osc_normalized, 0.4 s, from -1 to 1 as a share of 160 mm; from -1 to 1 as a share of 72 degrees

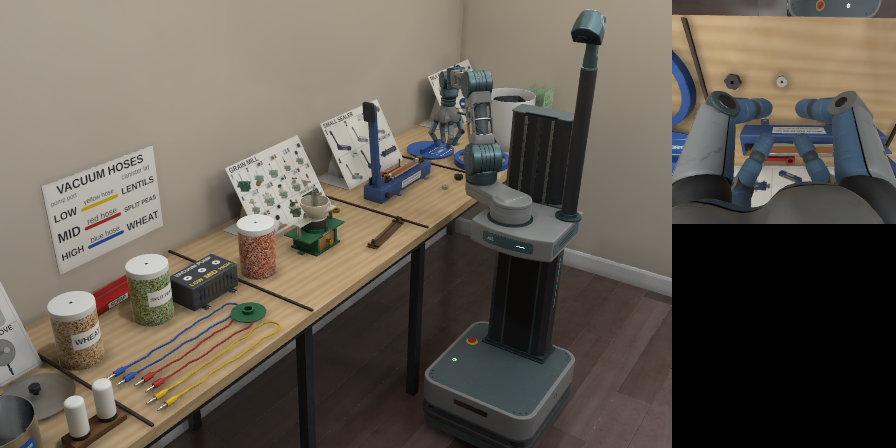R -272 -443 210, 0 0 -100, 71 -70 0, 44, tips 0 -32 158, 31 0 157, 0 31 157, -32 0 157. Base. Camera 2291 909 1280, -72 -54 -45, -59 80 -1

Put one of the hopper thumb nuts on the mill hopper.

[-0.016, 0.015, -0.401, 0.000, -0.001, -0.004, 0.44, 0.000, 0.000, 0.000, 0.000, 0.000, 0.000, 0.000, 0.000, 0.000, 0.000, 0.000, 0.000, 0.000, 0.000, 0.000]
